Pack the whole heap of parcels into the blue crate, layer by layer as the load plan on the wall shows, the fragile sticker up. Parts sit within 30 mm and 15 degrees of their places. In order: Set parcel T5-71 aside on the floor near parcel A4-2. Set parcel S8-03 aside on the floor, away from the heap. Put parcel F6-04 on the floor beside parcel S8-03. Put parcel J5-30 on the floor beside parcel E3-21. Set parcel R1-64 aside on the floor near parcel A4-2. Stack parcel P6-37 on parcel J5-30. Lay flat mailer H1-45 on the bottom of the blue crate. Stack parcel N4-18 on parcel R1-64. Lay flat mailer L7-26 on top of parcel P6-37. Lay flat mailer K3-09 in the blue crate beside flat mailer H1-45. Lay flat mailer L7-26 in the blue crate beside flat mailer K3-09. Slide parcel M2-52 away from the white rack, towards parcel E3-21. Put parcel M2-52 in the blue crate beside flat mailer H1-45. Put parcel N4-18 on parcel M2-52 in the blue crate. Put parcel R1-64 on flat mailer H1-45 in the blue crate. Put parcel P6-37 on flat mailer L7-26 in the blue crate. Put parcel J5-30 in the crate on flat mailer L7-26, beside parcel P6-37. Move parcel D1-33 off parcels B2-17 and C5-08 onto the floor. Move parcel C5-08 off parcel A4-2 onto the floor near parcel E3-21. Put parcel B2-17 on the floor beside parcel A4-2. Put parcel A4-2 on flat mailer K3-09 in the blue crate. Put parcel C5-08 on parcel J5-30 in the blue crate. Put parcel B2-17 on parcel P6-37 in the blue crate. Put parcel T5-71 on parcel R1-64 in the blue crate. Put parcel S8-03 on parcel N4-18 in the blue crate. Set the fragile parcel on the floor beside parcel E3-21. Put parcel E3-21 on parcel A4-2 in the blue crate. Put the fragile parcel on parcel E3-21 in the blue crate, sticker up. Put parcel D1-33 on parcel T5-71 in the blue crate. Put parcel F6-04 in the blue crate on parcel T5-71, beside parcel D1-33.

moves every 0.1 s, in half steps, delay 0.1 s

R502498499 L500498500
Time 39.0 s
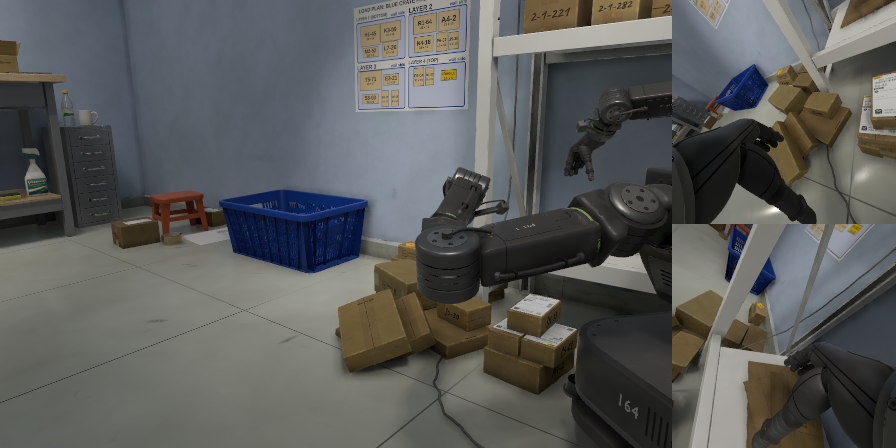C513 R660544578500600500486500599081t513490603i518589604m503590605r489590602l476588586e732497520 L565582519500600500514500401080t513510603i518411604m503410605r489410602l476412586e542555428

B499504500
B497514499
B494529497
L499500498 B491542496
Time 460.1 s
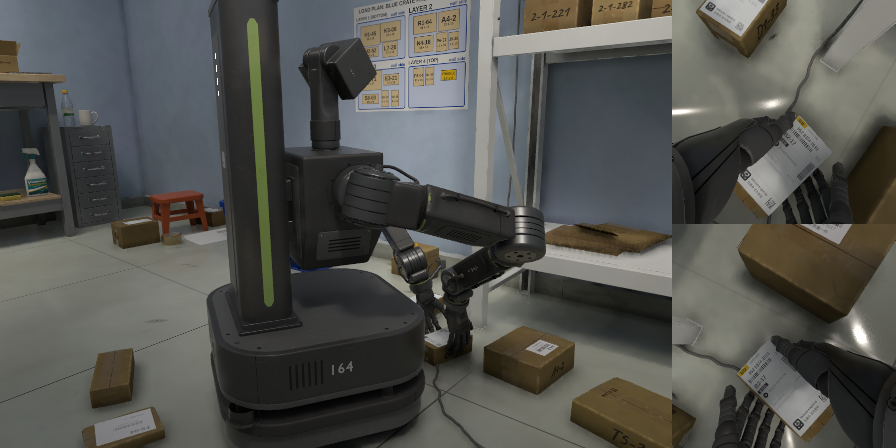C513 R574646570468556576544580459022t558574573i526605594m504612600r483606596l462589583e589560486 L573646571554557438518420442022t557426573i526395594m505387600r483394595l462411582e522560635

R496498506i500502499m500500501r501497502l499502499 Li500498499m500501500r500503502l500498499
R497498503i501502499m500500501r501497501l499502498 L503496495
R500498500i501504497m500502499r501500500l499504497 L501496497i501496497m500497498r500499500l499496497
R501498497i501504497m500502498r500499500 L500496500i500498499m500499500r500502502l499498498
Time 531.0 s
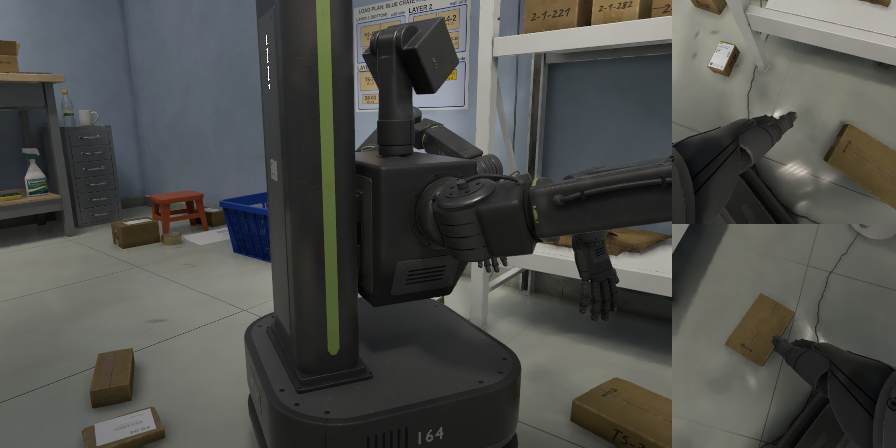C513 R615580475488570571539569439031t558574572i528613589m505622593r482614589l460596577e616519388 L598581516534570437506431428031t558426573i528387589m505379593r482386589l460404578e545510586

B497486493
B498491496
hold
hold
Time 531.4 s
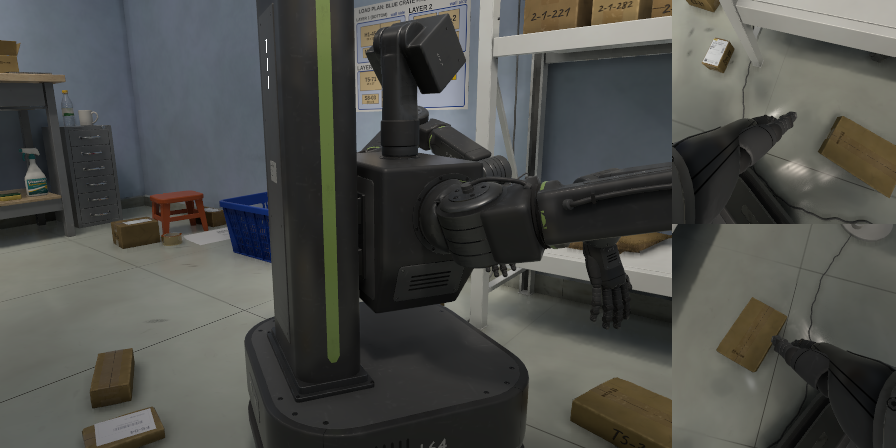C513 R616580468489570571538569438031t558574572i528613589m505622593r482614589l460596577e615519379 L600581509533570436505431428031t558426573i528387589m505379593r482386589l460404578e548510579

hold
hold
hold
R511502496502498499500 L513500496500498500500
R529504492503496501500 L530502490497496499500
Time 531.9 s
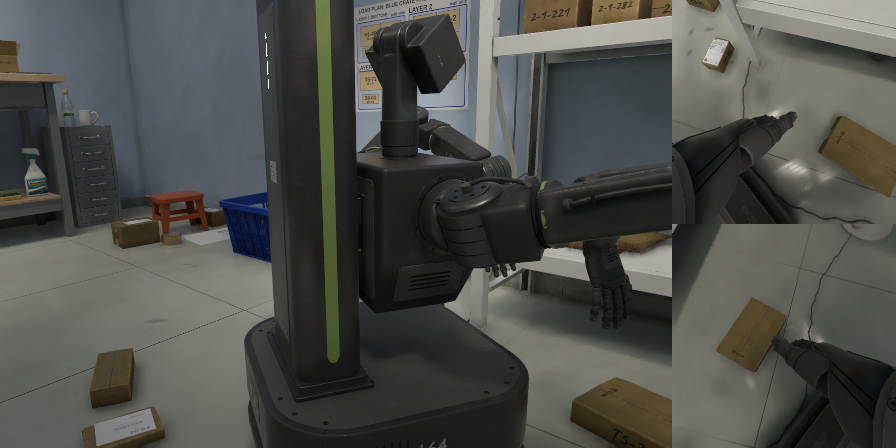C513 R616580468489570571538569438031t558574572i528613589m505622593r482614589l460596577e615519379 L600581509533569436505431428031t558426573i528387589m505379593r482386589l460404578e548510579

R561508486504492501500 L561508482497490499500
R592512480504488501500 L586512473497486499500
R620516474504486499500 L607516466497484499500
R636518471502484499500 L616516461497484499500e590506434
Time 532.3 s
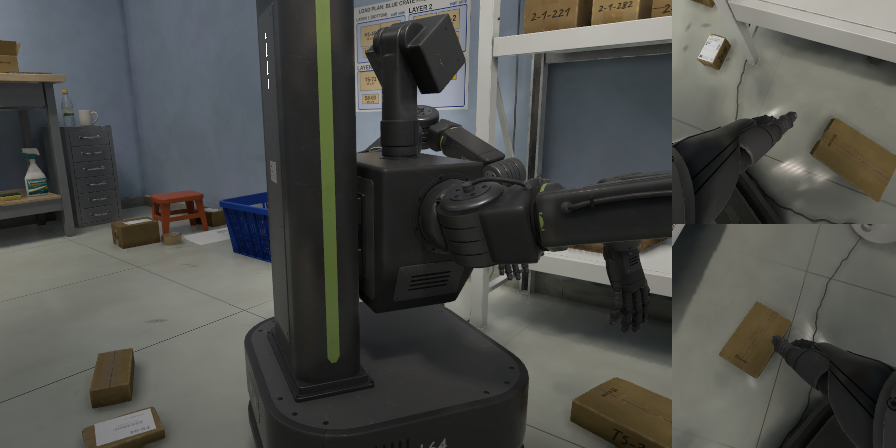C513 R625582466485568571540570441031t558574572i528613589m505622593r482614589l460596577e614522376 L609582507536569437509430429031t558426573i528387589m505379593r482386589l460404578e554510576

R646518470502484499500 L619518460499482498500
R650518469502484499500e511514515 L623518459499482498500
R650518471501484497500e517514526 L623518457499482498500
R649520471499484498500 L621520457499482498500
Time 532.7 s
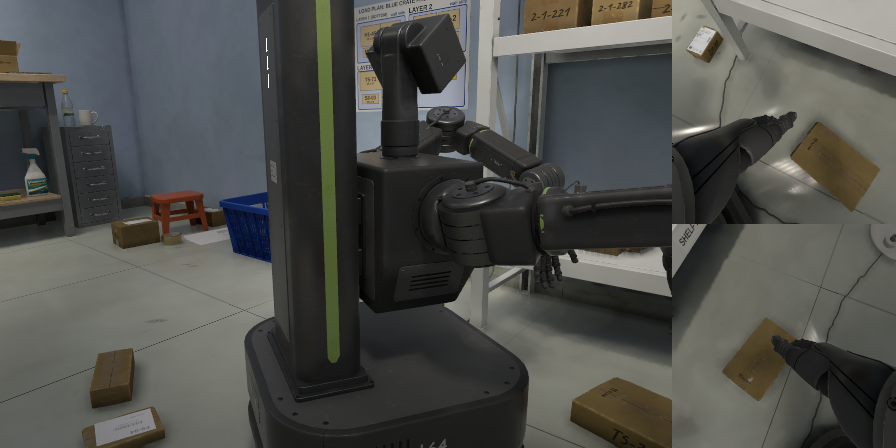C513 R647585461478567571545571446031t558574572i528613589m505622593r482614589l460596577e614526375 L628585501542568440515430430031t558426573i528387589m505379593r482386589l460404578e568512565

R635532474499484498500 L611530461499482498500
R617548478499486498500 L596548466499484498500
R582580485 L568578475
R550606492 L542608486
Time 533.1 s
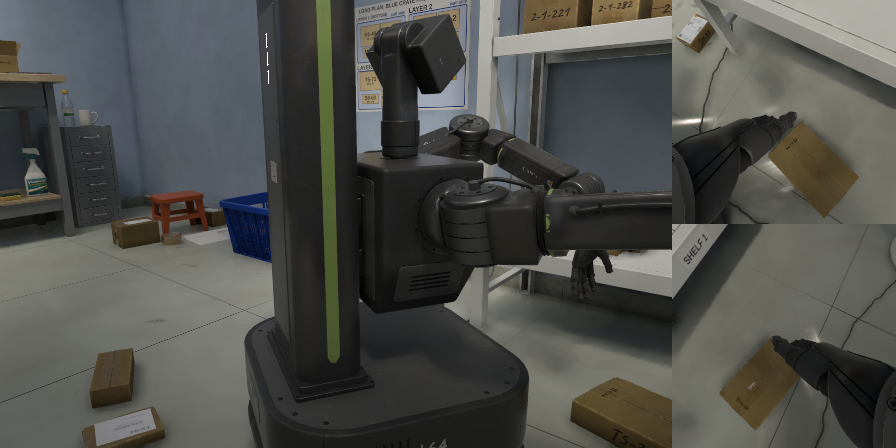C513 R667590457472567568549571450031t558574572i528613589m505622593r482614589l460596577e618529381 L645590495547568444521430432031t558426573i528387589m505379593r482386589l460404578e579517554

R524630496 L519632494
R510644499 L506644498e522604484
R502646499 L500646500
R498640501 L498642501e507622489
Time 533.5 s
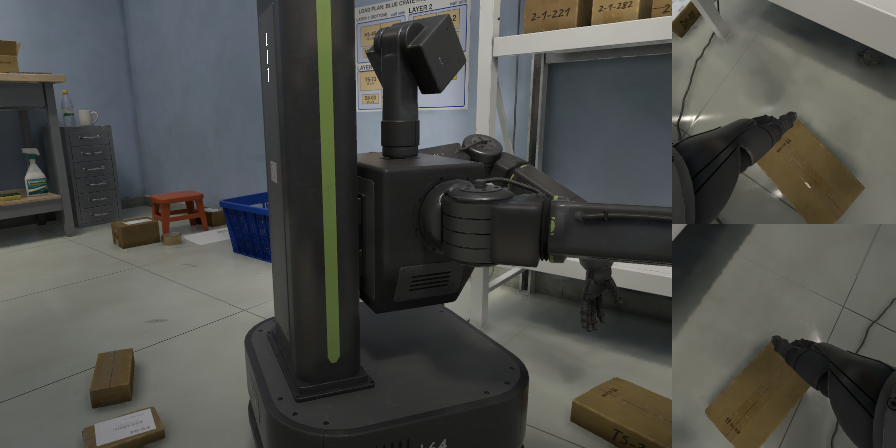C513 R672610456472568568550571451031t558574572i528613589m505622593r482614589l460596577e621538386 L649610493548568444522430432031t558426573i528387589m505379593r482386589l460404578e585529548

R498616501 L498618501e504600486
R498586501499500498500 L497588503502498499500e499576490
R498550501 L497552503
hold
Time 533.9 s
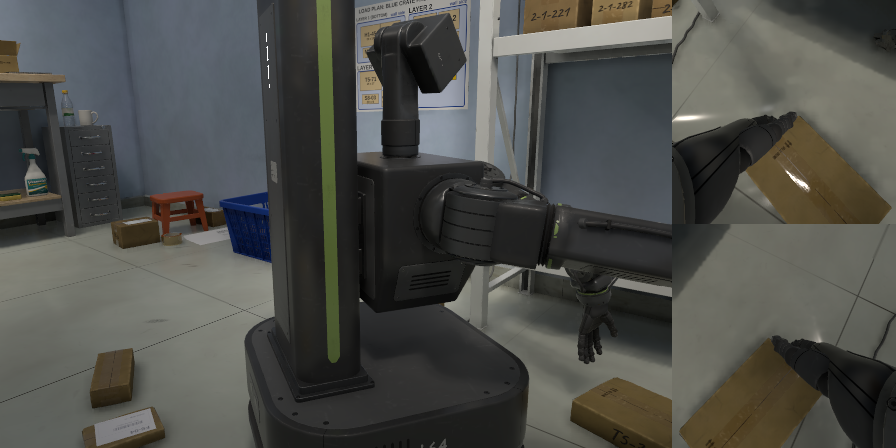C513 R672627456472568568550571451031t558574572i528613589m505622593r482614589l460596577e622548391 L649627494548568445522430432031t558426573i528387589m505379593r482386589l460404578e586544547

hold
R498502501
hold
hold
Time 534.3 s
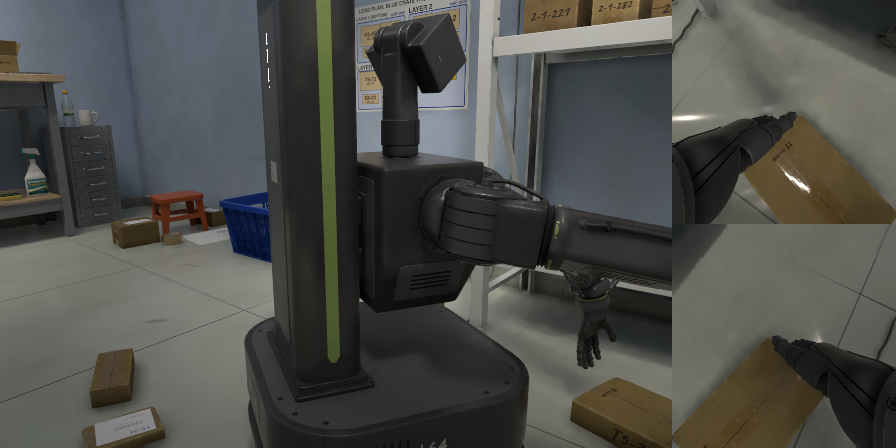C513 R672629456472568568551571450031t558574572i528613589m505622593r482614589l460596577e621549392 L649629494548568445522430432031t558426573i528387589m505379593r482386589l460404578e586547546

R500526500 L500526500
R500552500 L500552500
R500566500 L499568498
R500564500 L500564500499500498500
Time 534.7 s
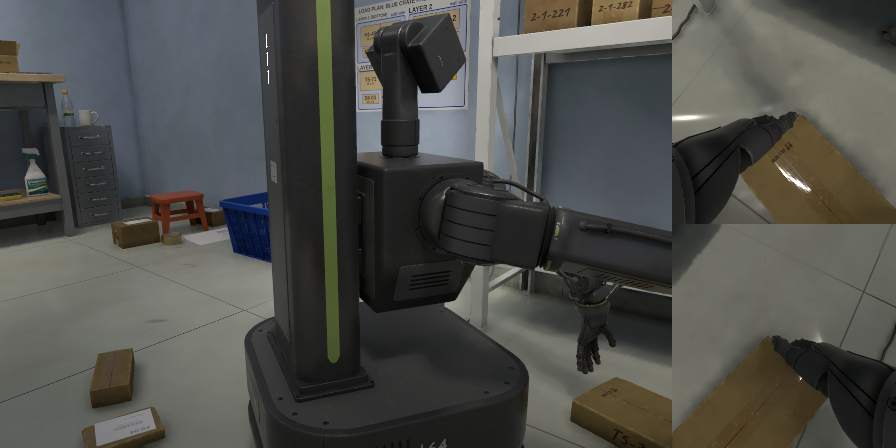C513 R672634456472568568551571451031t558574572i528613589m505622593r482614589l460596577e621551393 L649634494548568445522430432031t558426573i528387589m505379593r482386589l460404578e586549545

R500562500 L500562500
R500560500 L498562501e489560487
R500552500 L498554501
R499538503i500498501m500498502r500497503l501497502 L498540501i500502501m500504503r500503503
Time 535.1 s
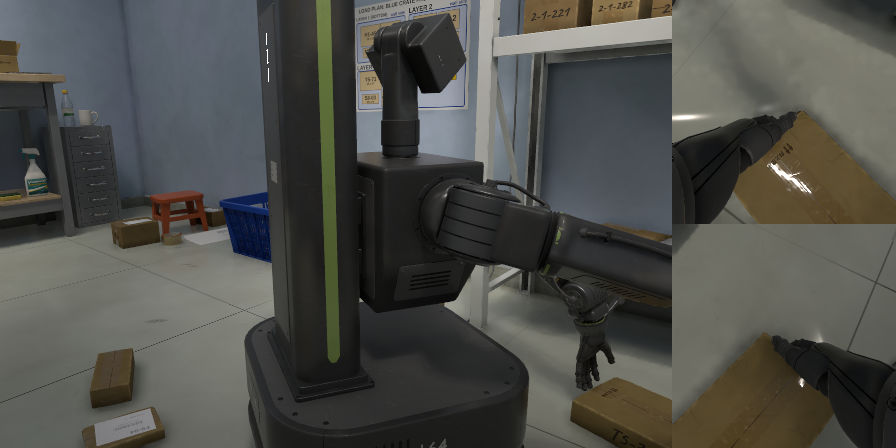C513 R672644456472568568551571451031t558574572i528613589m505622593r482614589l460596577e621558397 L649644493549568445521430432031t558426573i528387589m505379593r482386589l460404578e585556542

R497522505i499496503m500496503r500495504l501496503 L503522497i499504503m500504504r500504504l501502502
R492510509i499496503m500496503l501495504 L505510490i499504503m500507505r500505504l501504503
R491502511i499493505m500496503r501495504l502494505 L506502487i499507505m500508505l502509506
R492500513i499493505m500493505r501493504 L506500487i499507505m500507504r501504502l501502501
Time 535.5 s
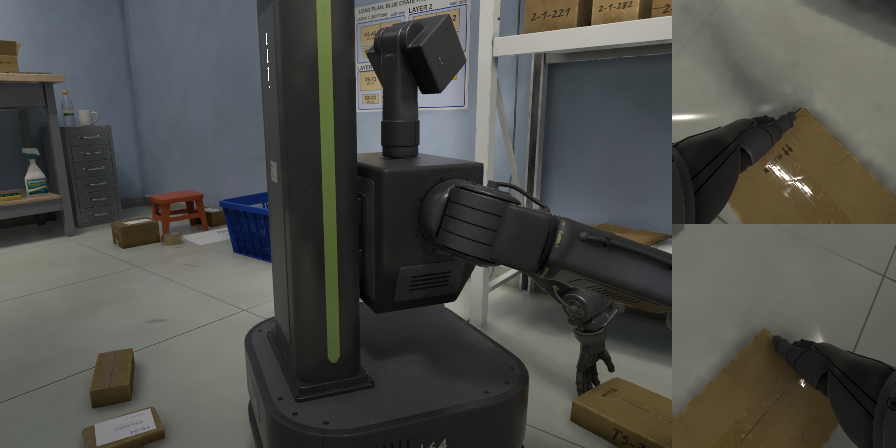C513 R671648457472568568551571451027t558574572i527609592m505618596r482610593l462592581e620561399 L649648493549568445521430432026t558426573i527391592m505385598r482390593l461407580e584561541

R493498511i500500501m500499500r500499500l500499501 L505498490i500501501m500501501r501501501
Rt499501500i500498502m500499501r500499501l500497502 Lt499499500i500501501m500502502l500501500
Rt497502499i500495503m500497502r501496503l501495503 L504498492t498498499i500504502m500506504r500502501l500503502
Rt496503499i499491505m500492505r501492505l502492505 Li499508505m500510506r500506504l501505504
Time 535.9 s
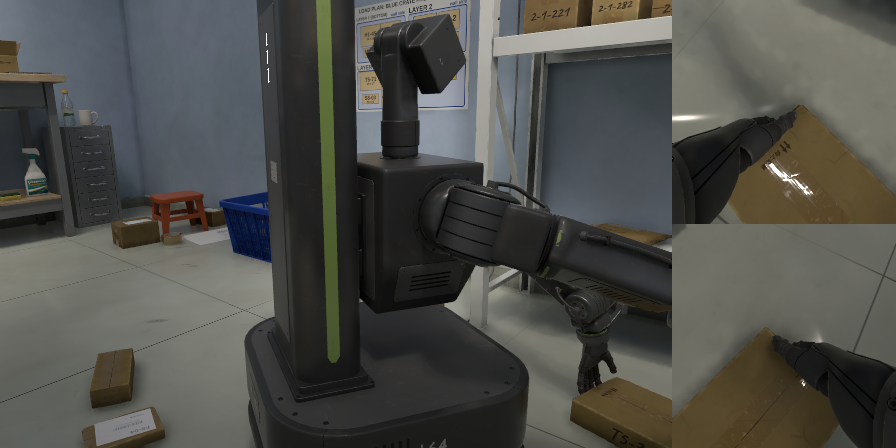C513 R671648458472569567551570450026t557574572i526609592m505616598r482609593l462593581e621561400 L650648492548569446522430432025t557426573i527391592m505385598r483390593l462407580e585562539

Rt496503499 Lt499499500i499510506m500513507r500508505l502507505
Rt496503499i499492505m500490505r501491505 Lt498499500m500511506
R495496510 L503494491t499500500m500509505r501507504
R493484511m500493504r501493504l501495503 L503482491t500501500l501505503
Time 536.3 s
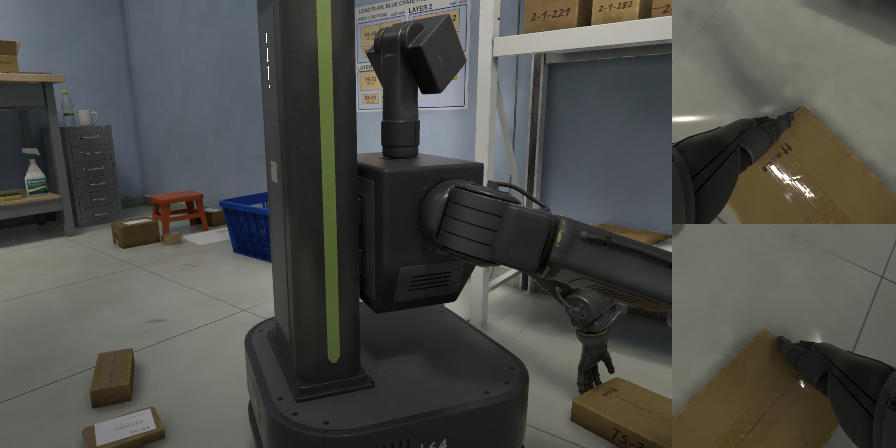C513 R671648457473569567551569449019t553578571i526606594m505611600r483605596l462590582e621561399 L650648493548569446522431431020t555424572i527394594m505388600r483394596l462410582e585562539

R493468511i500495503m500495503r501495503l501496502 L503468491t499500499i499506504m500507504r501504502
R493446511t499500500i500496502m500496503r501496502l501497502e508464485 L505444490t497498499i499506503l501504502
R493424511m500496502 L505422490t496497498i499505503m500506503r500503501l501503502
R495404510i499496502m500496502r501496502l501497502 L505402490t496497499m500505503
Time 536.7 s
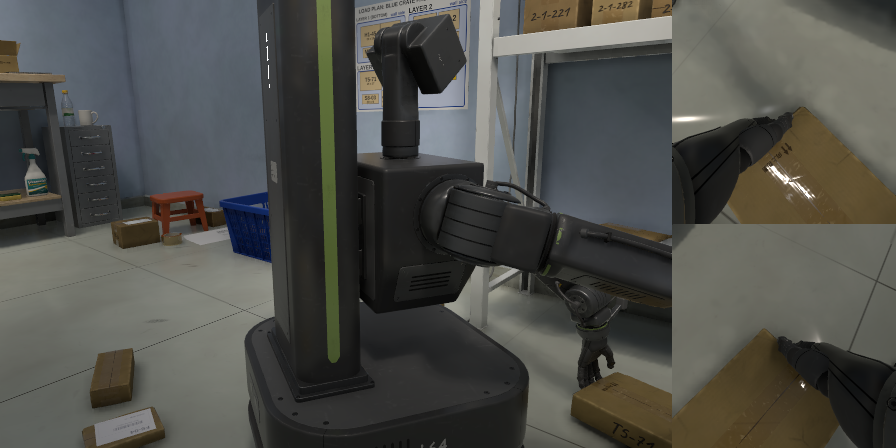C513 R671643458473569567551569449018t551578571i526606594m505612600r483606596l462590582e621558398 L650644493548569446522431431019t553423572i527394594m505389601r483395596l462410582e585560540

R493394511 L505392490i499504503r500502501
R493388511t499500499 L503388491i499504503m500505503
R492388509 L503386491
R494384508i500496503r500496503 L504382492i499506503m500506503
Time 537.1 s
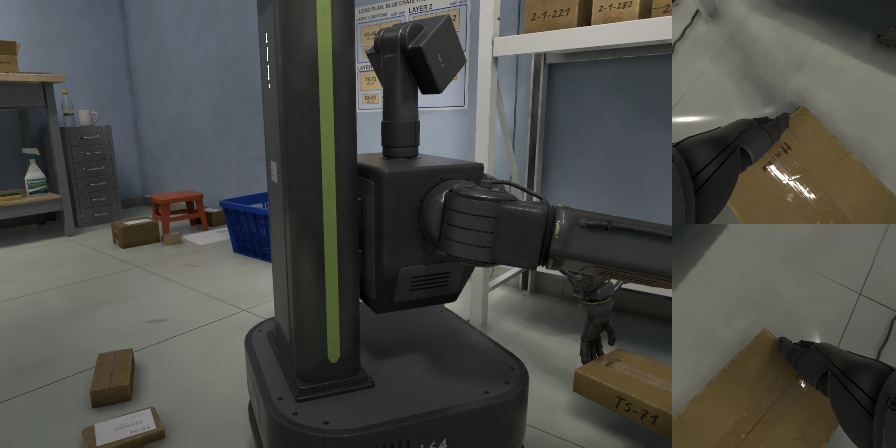C513 R671628458473569567551569449018t550578570i526606594m505612600r483606595l462591582e622549393 L650628492548569446522431431018t550421571i526393594m505387600r483393595l462409582e586551545

R494380508l501497502 L504378492m500507504r501504503
R495376510 L504374492
R494374508r501494503l501496502 L503372491
R495372510i499494503m500494504l501495503e493442485 L503372491i500505503m500506503e495432510
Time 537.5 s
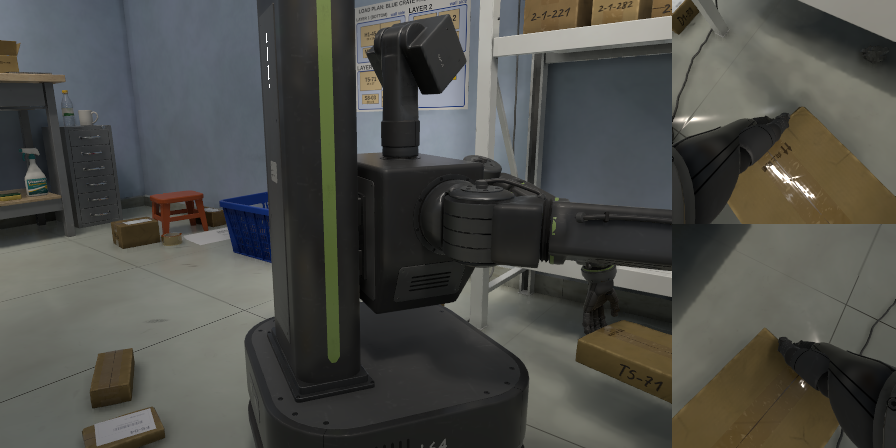C513 R671610458473569567551569449019t550578570i526607594m505612600r483607595l462591582e621540388 L650610492548569446522431431017t550421571i526394594m505388600r483394595l462409582e585541549

R494374508r501493504 L501374491e492434509
R491380510503496503500 L496380489495498497500e490434508
R487392513503490503500i500495503r501494503 L487390487495492497500l500504502
R482414516503480503500i500496503m500495502r501495503l501496502 L470414480495482497500r500503502e488438502
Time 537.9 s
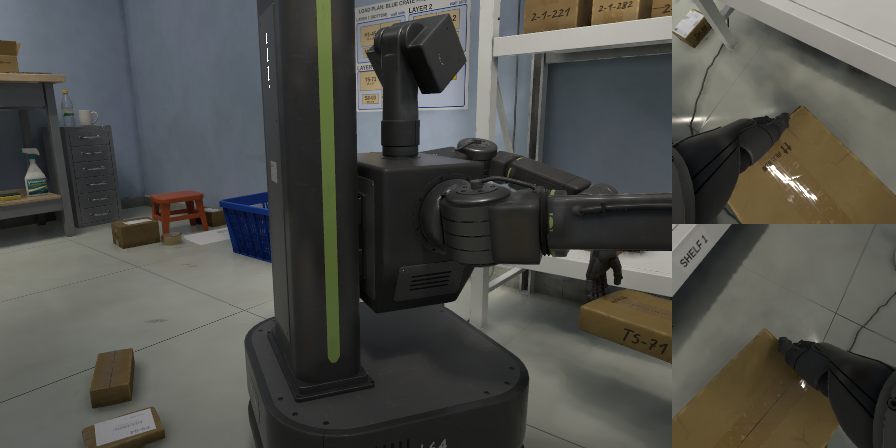C513 R671592458473569567552569449018t550578570i526606594m505612600r483606596l462590582e620531385 L649592492548569446523431431018t550421571i527393593m505388600r483393595l462409582e583530551

R475438521503470501500 L451438474495470497500e488432496
R468460525503460501500m500495502 L434460467497460497500e491432486
R463476527503454503500i499495503m500495503l501496503 L423474465497454497500l501504503e494430475
R460482530505450503500l501496503 L418482462497450497500r500504502e496438470
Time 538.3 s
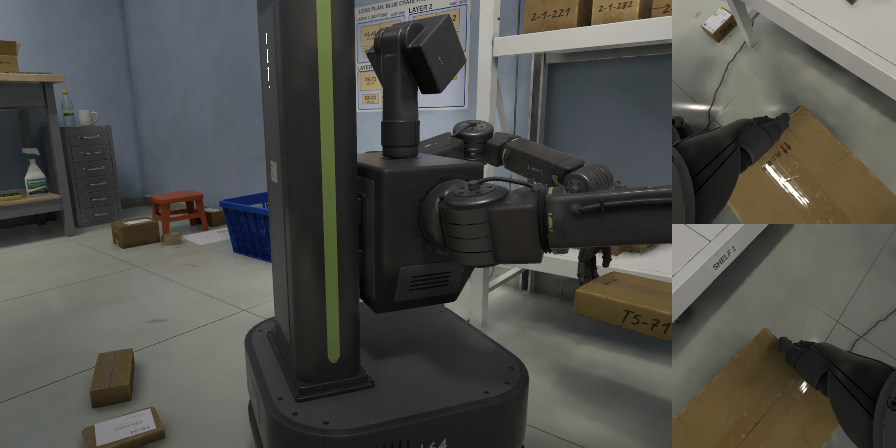C513 R668583459463570561559569458019t550578570i526607593m505613599r483607595l462591581e620527385 L642583490556569454533431436018t550421571i527393593m505387599r483393595l462409581e582520551

R456486534503448503500 L418486462497450497500e499448466
R453488535503448503500e508494523 L419488460497448497500m500507504r500505503l501505503e502458463
R451488537503448503500m500494504r501493504l502495503e507486527 L423488458497448497500e506464456
R449488536503448503500m500493504e506480530 L427488457497448497500e502452444
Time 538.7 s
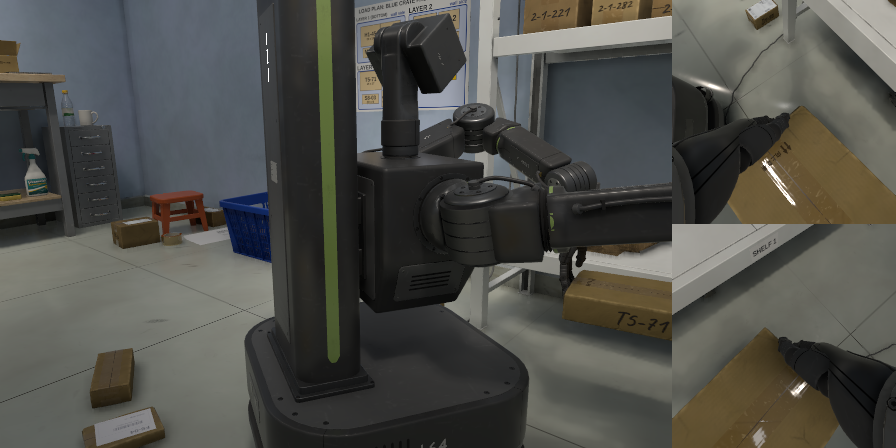C513 R663581463448569550568569475019t550578570i526607593m505613599r483607595l462591581e620527388 L629581485566569471548431446018t550421571i527393593m505387599r483393595l462409582e581511546

R447488537503448503500i500494504l501495503e506476532 L429486458497448497500e502448436
R443490538501448504500e505474534 L431488458497448497500e500452432
R439490539501448504500e506472536 L433488459499448496500e500454430
R437490540501448504500m500494503e506478536 L437490458499448496500e500462430
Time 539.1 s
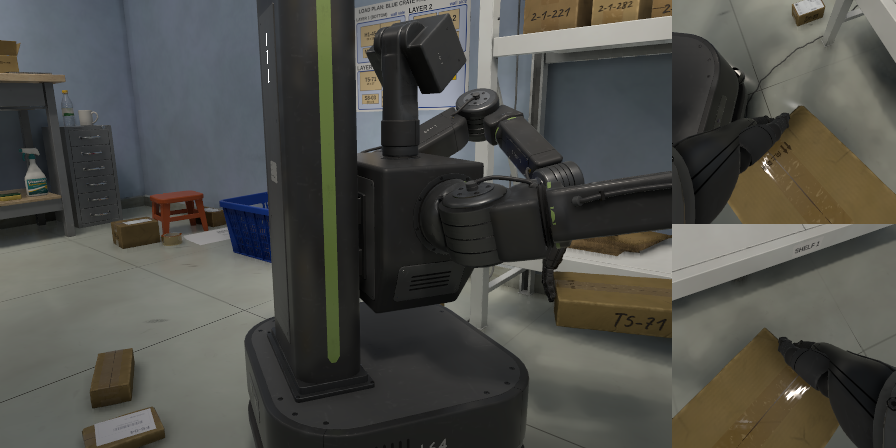C513 R656579467436569534572569494019t550578570i526607594m505612600r483606595l462591581e621523392 L617580480571569489561431461018t550421571i527393593m505387599r483393595l462409582e581503538

R436490541502448506500e504478537 L439488457499448496500r501504502e500472432
R433490539500448506500e503478539 L444488458499446496500e508490442
R431490538499448504500i500495503r500494503e503480539 L446488459499446496500e514508453
R426490538499448504500e501478540 L449488460498446494500e520522459
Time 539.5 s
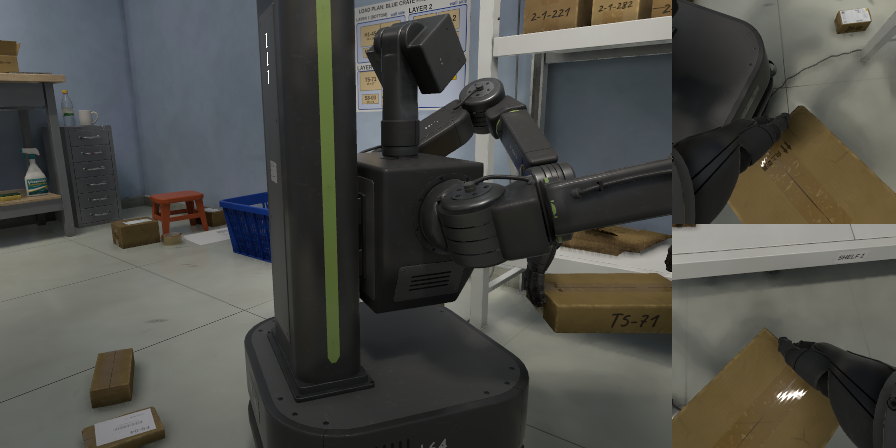C513 R647578472429569515571569514019t550578570i526607594m505612600r483606595l462591581e622519398 L607578474572569509569431479018t550421571i527393593m505387599r483393595l462409582e581498528

R424490538499448504500e499476540 L451490460500448494500l501504502e521528461
R424490536499450504500m500495503e501480540 L456490462500450494500e516522459
R427492533499454504500e500484538 L461490465501452496500m500506504
R435492526499462504500e501492529 L470492474501460496500r500503502
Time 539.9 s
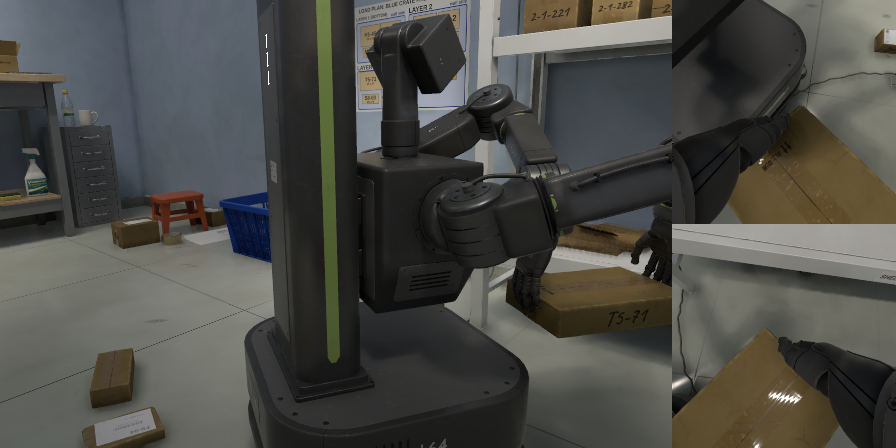C513 R638576477428569496565569532019t550578570i526607593m505613599r482606595l462591581e622515404 L598577468567569528572431498018t550421571i527393593m505387599r483393595l462409581e584502521

R449494519499472504500 L479494482501470496500
R465496510r501495503
L499496496501490496500
R485500501
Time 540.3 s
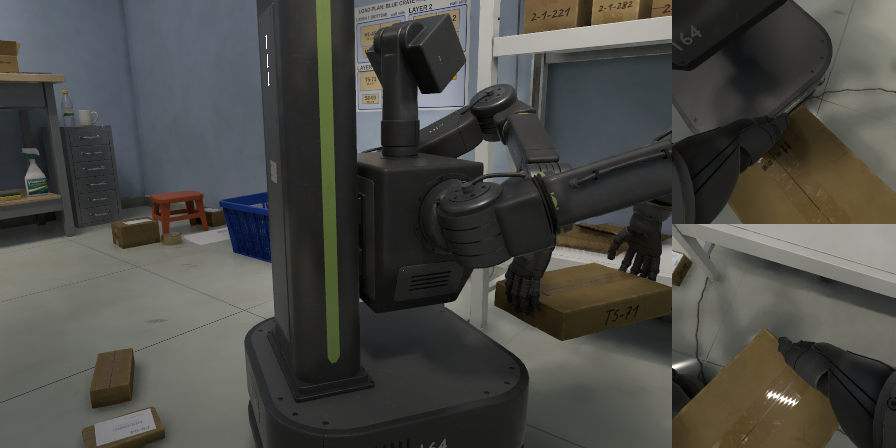C513 R632575480430570486559569542019t550578570i526607594m505613599r483606595l462591581e622514407 L594576465562569537572431509018t550421571i527393593m505387600r483393594l462409581e585502516

L506498504
Ri499496502
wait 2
Ri500496503 B500502501
Rm500496503l501496503 B499507502
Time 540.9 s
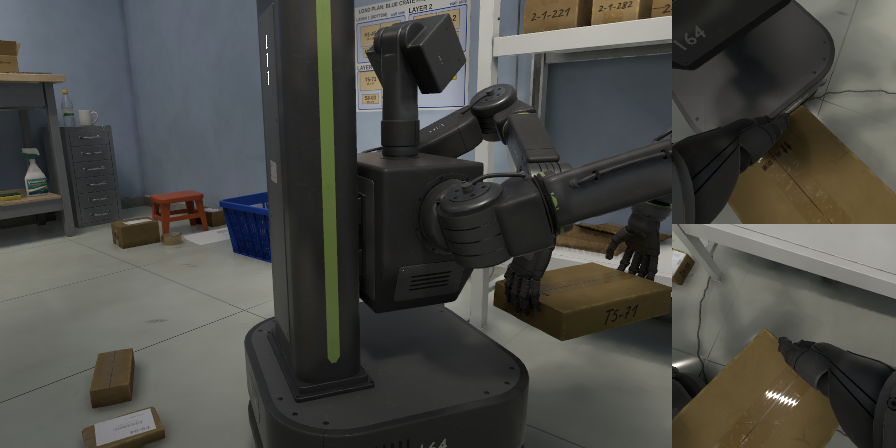C513 R631575480430569485559569542019t550578570i526607593m504613600r483606595l462591581e622514408 L593576465562569538572431510018t550421571i527393593m505387600r483393594l462409581e585502516

B499512503
Rm500495503 B498518504
Ri500495503m500494504r501493504l501495503 B498523505
Ri500494503m500493504l501494503 B497528506
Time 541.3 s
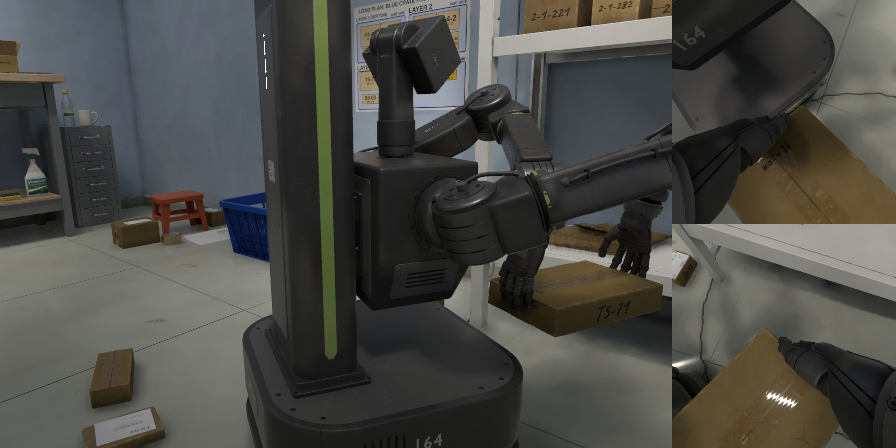C513 R629575485430569485558569543019t550578570i526607593m504613600r483607595l462592581e621514413 L592576470561569539571431510018t550421571i527393593m505387600r483393595l462409581e582502521

B497532507
Lr500504503 B496536509
Lm501507504 B496541510
Ri500496503m500495502r500495503l501496503 B495545511
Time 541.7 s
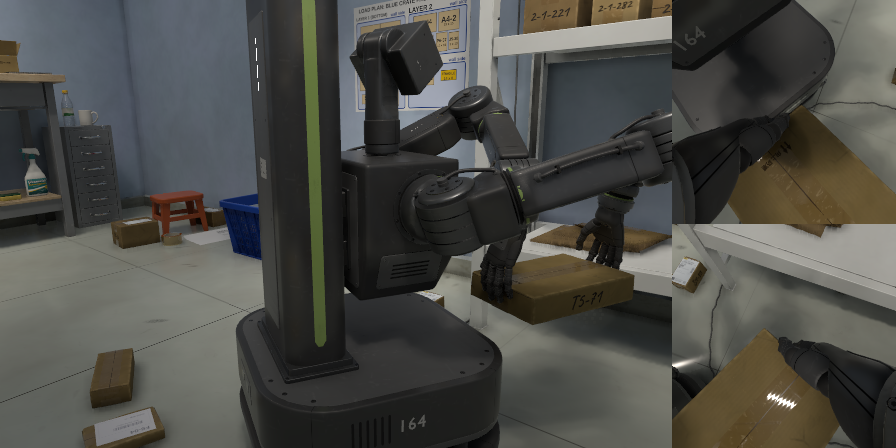C513 R623575500430569483558569544018t550578570i526606594m504612600r483606595l462590582e616514427 L586576483560569540571431512018t550421571i527393593m505387600r483393595l462409581e576502534

Ri500497502m500496502 Ll500504503 B495550512
Rr500496503l501497502 Li500507504m500507504 B494554513
Rr501495503 B494557514
Rl501496503 Lr501505503l501505503 B493560514
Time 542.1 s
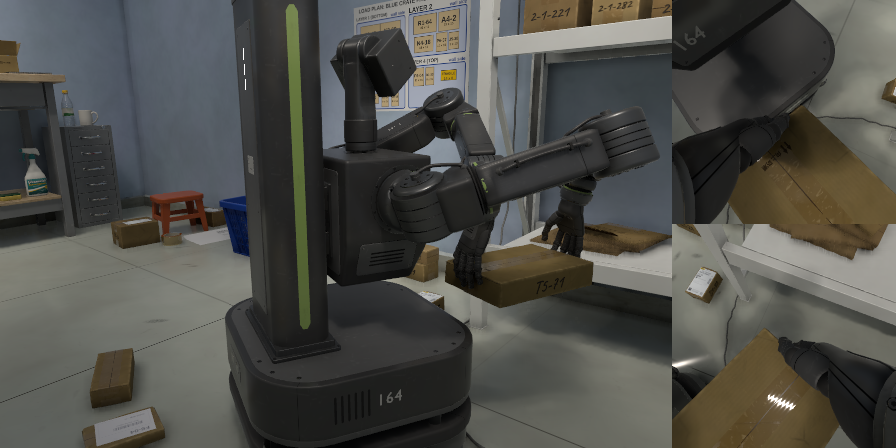C513 R613575522431569481556569546019t550578570i526607593m504613600r482607595l462591581e609514449 L577576504559569542571431514018t550421571i527393593m505387600r483393595l462409581e564502555

Ri500495503m500494503r501493504l501495503 Lm500507504 B493563515
B493567516
Ri499495503m500494504 Lr500504502 B492569517
Rl501495503 Li499506504 B492571517
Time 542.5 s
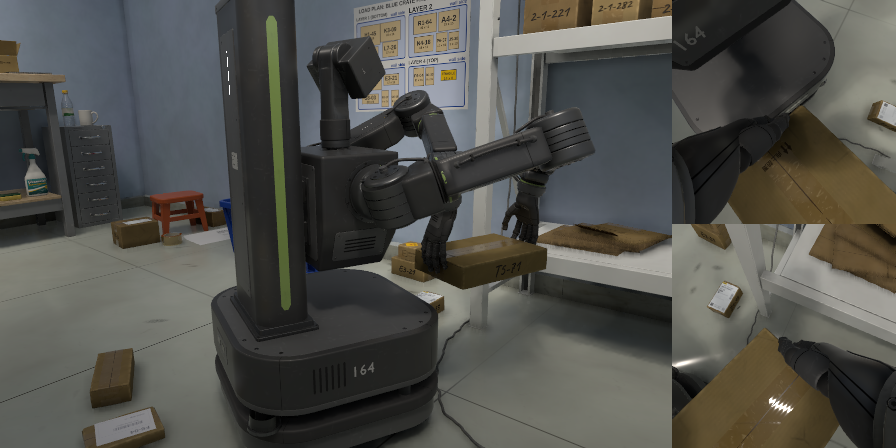C513 R599575550432569478554569548019t550578570i526607593m504613599r482607595l462591581e598514477 L563576531557569544570431517018t550421571i527393593m505387600r483393595l462409582e549502581

Ll501504502 B492573517
Ri500496503m500495503 Lm500506503 B492575518
R490500495497500503500 B491576518
R490500495 Lr500503502 B491577518
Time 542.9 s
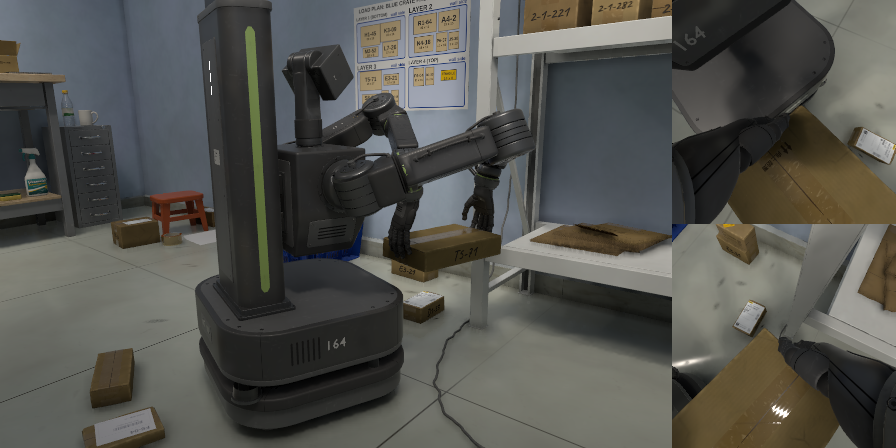C513 R582575582433569474552569551019t550578570i526607593m504613600r482606595l462591581e584514509 L547576561555569547569431521018t550421571i526393593m505387600r483394595l462410582e530502610

Ri500495503m500494503 Li500506504l501503502 B491577518
Lm500505503 B491578519
B491577519
Lm500506504r501504502l500504503 B492577518
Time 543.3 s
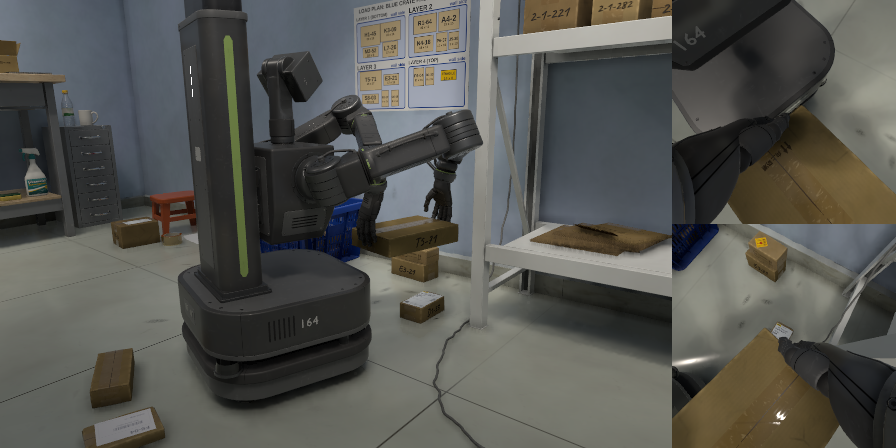C513 R561575615434569470549569554019t550578570i526607593m504613600r482606595l462591581e567513542 L527576592552569550568431524018t550421571i527392593m505387599r483393595l462409581e508502640

Lm500507504 B492576518
Rm500495503 Li500507504r501505503l501505503 B492575518
Li499508505m500508504 B491574518
Ll501505503 B492572517
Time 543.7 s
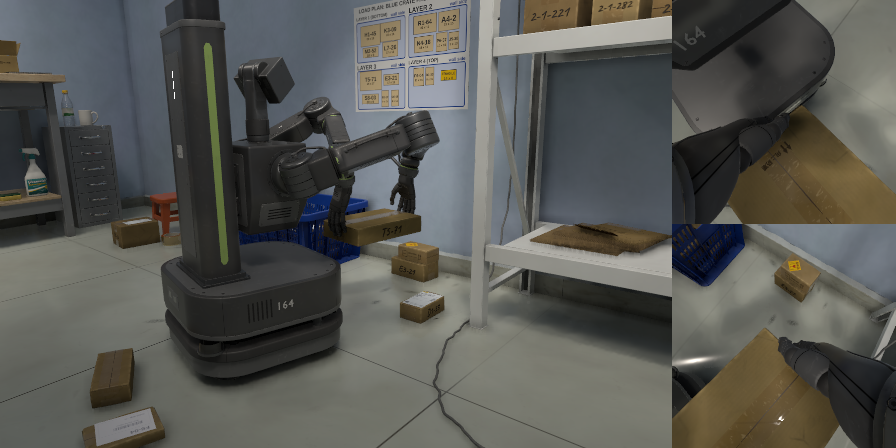C513 R539575646436569467546569556019t550578570i526607593m504612600r482606595l462591581e549514573 L507576622549569553567431528018t550421571i527392593m505387599r483393594l462409581e485502668

B492570517
Li500506504m500506504 B493567516
Lr500503502 B493564515
Li500506503 B493561514
